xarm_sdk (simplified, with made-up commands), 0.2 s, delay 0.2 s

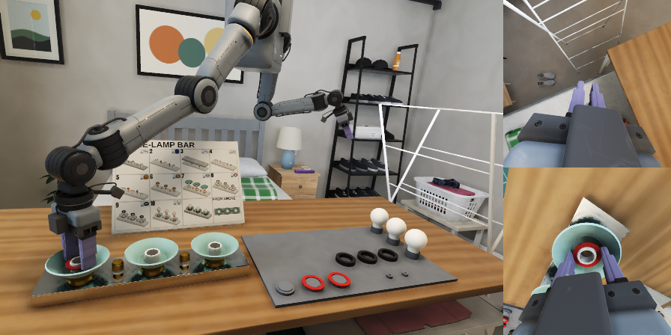R -178 -747 71, 0 0 -100, -97 26 0, 51. L 438 301 271, 48 13 -87, -4 -98 -17, 14. Base. Camera 292 -1194 446, -22 94 -26, 97 24 8
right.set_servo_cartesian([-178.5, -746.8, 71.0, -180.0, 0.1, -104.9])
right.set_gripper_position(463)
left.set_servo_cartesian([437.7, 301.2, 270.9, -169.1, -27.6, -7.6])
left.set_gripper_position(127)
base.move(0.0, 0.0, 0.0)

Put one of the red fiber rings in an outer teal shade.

right.set_servo_cartesian([-178.6, -746.8, 71.0, -180.0, 0.0, -104.9])
right.set_gripper_position(599)
base.move(-0.3, 0.0, 0.0)
